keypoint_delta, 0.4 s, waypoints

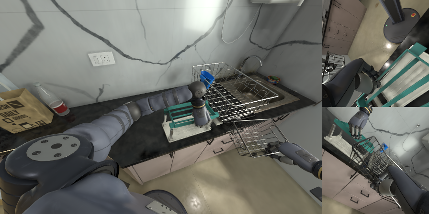R 472 484 177, 1 96 29, -25 -28 93, 0, tips 13 51 122, 21 48 125, 3 52 125, -12 48 120, -27 53 109. L 201 493 367, 21 87 45, -21 -41 89, 2, tips 15 -36 124, 21 -54 126, 4 -53 125, -13 -48 121, -28 -50 110. Base. Head 30 46. Camera 845, 0 72 70, 100 0 0

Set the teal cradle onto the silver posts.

R501499500498501499498501499t503509496i499495498m501496498r500499499l500499500 L501502498499502498497498506t500491497i500505498m500500500r500500500l500500500 B500500500 E499500
